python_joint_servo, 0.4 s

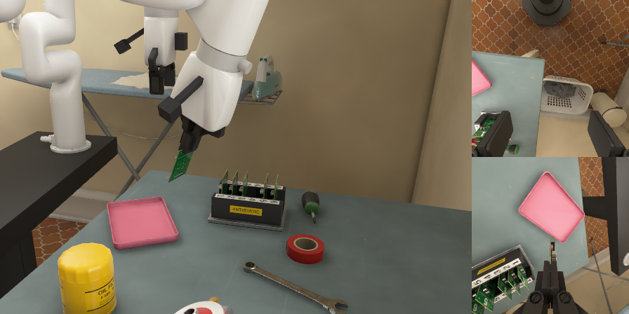R joints -144 -38 131 71 33 104 104, 587 -238 170, -34 15 -93, -85 37 37, 1. L joints 24 5 13 102 -1 74 -142, 462 30 207, 0 0 -100, 0 100 0, 89. Camera 743 -937 405, -10 93 -35, 99 12 3
right.servo_j([-2.512, -0.658, 2.283, 1.235, 0.580, 1.820, 1.811])
right.gripper.move(0.001)
left.servo_j([0.425, 0.080, 0.225, 1.777, -0.018, 1.287, -2.487])
left.gripper.move(0.089)

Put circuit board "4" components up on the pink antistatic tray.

right.servo_j([-2.569, -0.620, 2.296, 1.443, 0.642, 1.874, 1.864])
right.gripper.move(0.000)
